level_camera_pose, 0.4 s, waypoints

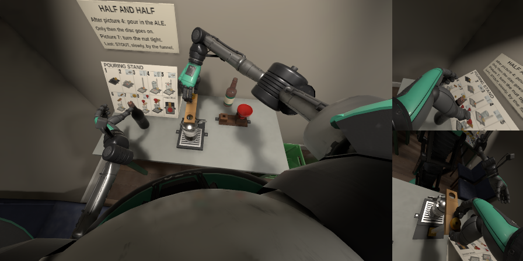R -17 453 440, 0 100 3, -49 3 -87, 40, tips 15 19 124, 24 74 126, 6 74 125, -10 40 66, -22 39 60. L -311 411 328, 11 27 96, 99 0 -11, 88, tips 15 5 124, 21 -98 126, 4 -98 125, -13 -98 121, -28 -97 106. Base. Head -14 60. Camera 703, 0 87 49, 100 0 0
R496613360500600503451503413040t500500500i500500500m500500500r500500500l500500500 L422603332511527596599500489088t500500500i500500500m500500500r500500500l500500500 B500500500 E500500

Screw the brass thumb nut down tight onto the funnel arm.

R496613360500600503451503413027t500508500i500494500m500493500 Li500501500l500499500 E500499
